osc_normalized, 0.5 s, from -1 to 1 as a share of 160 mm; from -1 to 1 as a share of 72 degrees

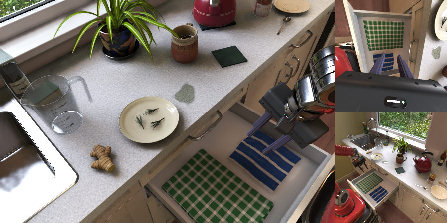R 389 156 339, 29 -1 -96, 94 -22 28, 45. Camera 292 552 882, 48 -44 -76, -73 -68 -7

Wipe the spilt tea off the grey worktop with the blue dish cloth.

[0.019, -0.233, -0.763, 0.124, 0.080, -0.358, 0.57]
